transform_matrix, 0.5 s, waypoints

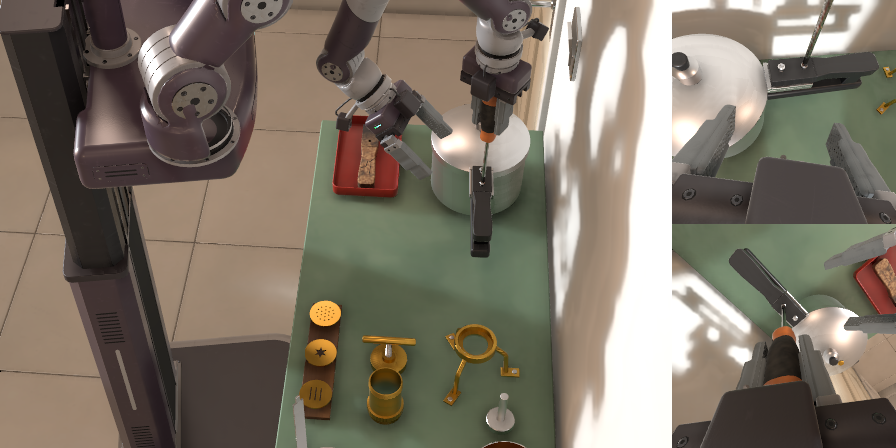R 513 -72 297, 0 0 -100, -74 68 0, 30. L 435 -12 175, 65 -35 -68, -47 -88 -1, 93. Base. Camera 185 -1315 1534, 4 65 -76, 100 -9 -2
right matrix: -0.678 -0.735 -0.001 0.513 -0.735 0.678 -0.002 -0.072 0.002 0.000 -1.000 0.297; gripper: 0.030
left matrix: 0.593 -0.473 0.652 0.435 -0.323 -0.881 -0.346 -0.012 0.738 -0.006 -0.675 0.175; gripper: 0.093
base: 0.000 0.000 0.000

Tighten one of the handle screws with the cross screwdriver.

right matrix: 0.220 -0.975 0.000 0.512 -0.975 -0.220 -0.002 -0.071 0.002 0.001 -1.000 0.302; gripper: 0.021
left matrix: 0.592 -0.473 0.652 0.435 -0.324 -0.881 -0.345 -0.012 0.738 -0.006 -0.675 0.176
